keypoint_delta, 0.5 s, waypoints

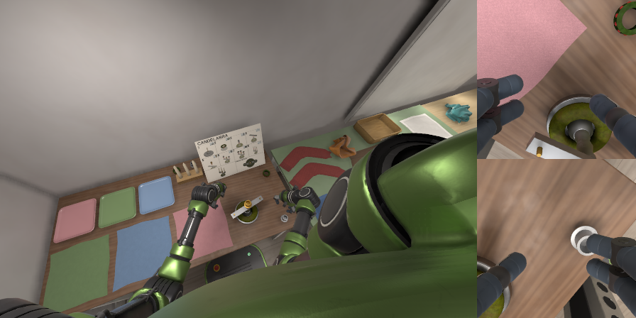R 248 952 289, 2 100 -2, 83 -2 -55, 50, tips 0 -34 145, 12 33 146, -12 33 147. L -105 906 311, 0 100 0, 54 0 84, 55, tips 0 37 145, 12 -36 146, -12 -35 146. Base. Head -20 58. Camera 1073, 0 85 53, 100 0 0

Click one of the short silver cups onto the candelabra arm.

R518555458504501510501499491t500500500i500500500m500501500 L500500500502500503497500496t500500500i500500500m500500500 B500500500 E499500
